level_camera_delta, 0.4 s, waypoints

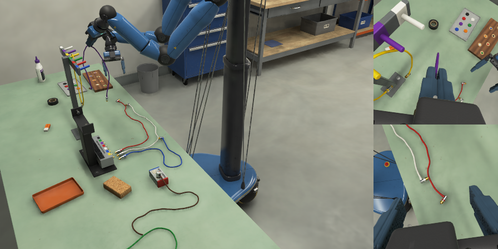R -434 871 1907, 16 82 -55, -96 0 -29, 94. L -489 611 1689, -57 73 37, 54 0 84, 4. Base. Camera 1056, -1 54 84, 100 2 0

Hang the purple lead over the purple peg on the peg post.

R500500500 L481496503500498500496 B500500500
